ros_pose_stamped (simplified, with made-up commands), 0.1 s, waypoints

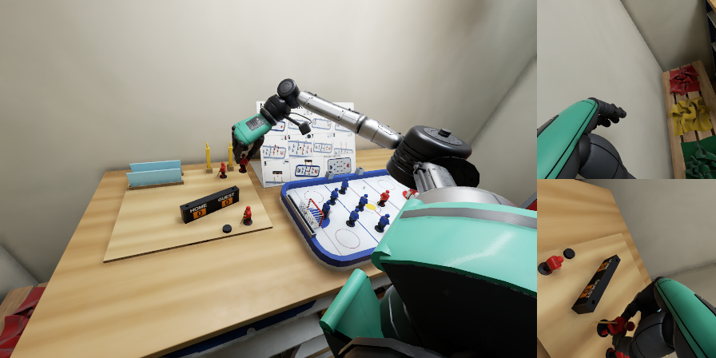R 531 -411 144, 33 -4 -94, 13 99 1, 8, tips 15 30 124, 16 61 126, 6 44 64, -10 41 57, -22 41 52. L 314 463 233, 0 0 -100, -100 0 0, 96, tips 15 12 123, 21 -106 124, 4 -106 125, -13 -107 122, -28 -104 102. Base. Head -46 29. Camera 126 -65 440, 54 -63 -56, -71 -70 10
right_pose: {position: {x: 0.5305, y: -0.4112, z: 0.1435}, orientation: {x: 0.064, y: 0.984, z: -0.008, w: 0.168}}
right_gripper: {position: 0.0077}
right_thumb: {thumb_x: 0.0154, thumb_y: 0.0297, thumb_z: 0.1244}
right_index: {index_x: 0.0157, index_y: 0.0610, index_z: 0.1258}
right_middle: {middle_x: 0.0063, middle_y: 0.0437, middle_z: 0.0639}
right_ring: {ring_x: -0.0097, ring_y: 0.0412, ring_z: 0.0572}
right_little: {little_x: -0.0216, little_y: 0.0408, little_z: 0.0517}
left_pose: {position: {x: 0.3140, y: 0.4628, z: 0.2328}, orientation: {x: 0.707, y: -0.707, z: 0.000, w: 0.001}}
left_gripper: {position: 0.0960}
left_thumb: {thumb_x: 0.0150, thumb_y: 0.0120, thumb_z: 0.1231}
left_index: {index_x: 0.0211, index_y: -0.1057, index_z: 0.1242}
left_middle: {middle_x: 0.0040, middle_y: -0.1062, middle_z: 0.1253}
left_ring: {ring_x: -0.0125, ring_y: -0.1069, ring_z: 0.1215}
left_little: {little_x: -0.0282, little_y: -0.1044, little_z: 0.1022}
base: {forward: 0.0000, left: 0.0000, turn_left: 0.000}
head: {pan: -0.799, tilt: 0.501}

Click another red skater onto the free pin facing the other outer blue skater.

right_pose: {position: {x: 0.4658, y: -0.4942, z: 0.1563}, orientation: {x: 0.278, y: 0.946, z: -0.041, w: 0.161}}
right_gripper: {position: 0.0000}
right_thumb: {thumb_x: 0.0170, thumb_y: 0.0459, thumb_z: 0.1197}
right_index: {index_x: 0.0184, index_y: 0.0445, index_z: 0.1202}
right_middle: {middle_x: 0.0063, middle_y: 0.0447, middle_z: 0.0623}
right_ring: {ring_x: -0.0107, ring_y: 0.0428, ring_z: 0.0556}
right_little: {little_x: -0.0215, little_y: 0.0416, little_z: 0.0507}
left_pose: {position: {x: 0.3138, y: 0.4627, z: 0.2333}, orientation: {x: 0.707, y: -0.707, z: 0.000, w: 0.000}}
head: {pan: -0.796, tilt: 0.500}
